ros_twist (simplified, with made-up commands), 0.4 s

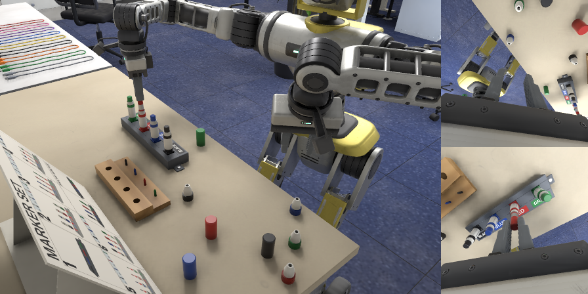R 324 -380 145, 0 0 -100, -51 -86 0, 13. L 334 122 210, -31 -22 -92, 58 -82 0, 35. Base. Camera 854 387 601, -62 -54 -57, -66 75 1

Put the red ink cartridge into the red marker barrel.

right_twist: {linear: {x: 0.000, y: 0.001, z: -0.075}, angular: {x: 0.00, y: 0.00, z: 0.00}}
right_gripper: {position: 0.007}
left_twist: {linear: {x: 0.000, y: 0.000, z: 0.000}, angular: {x: 0.00, y: 0.00, z: 0.00}}
left_gripper: {position: 0.036}
cmd_vel: {linear: {x: 0.000, y: 0.000}, angular: {z: 0.000}}
